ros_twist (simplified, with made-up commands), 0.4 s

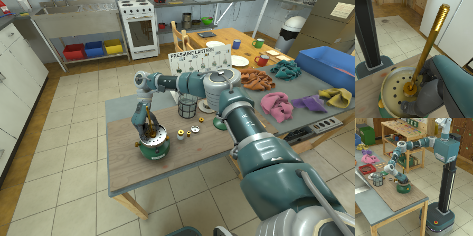R 505 -46 122, -33 -24 -91, -59 81 0, 36, tips 16 10 124, 15 79 125, 6 44 74, -10 41 64, -22 40 57. Base. Head -20 48. Camera 130 -29 623, 63 -23 -74, -34 -94 0

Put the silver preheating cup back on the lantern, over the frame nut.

twist: {linear: {x: -0.012, y: 0.004, z: 0.011}, angular: {x: -0.02, y: -0.01, z: 2.11}}
gripper: {position: 0.032}
thumb: {thumb_x: -0.002, thumb_y: 0.003, thumb_z: 0.000}
index: {index_x: 0.001, index_y: 0.000, index_z: 0.002}
middle: {middle_x: 0.000, middle_y: 0.000, middle_z: 0.000}
ring: {ring_x: 0.000, ring_y: 0.000, ring_z: 0.003}
little: {little_x: -0.001, little_y: 0.000, little_z: 0.004}
cmd_vel: {linear: {x: 0.000, y: 0.000}, angular: {z: 0.000}}
head: {pan: 0.00, tilt: 0.00}
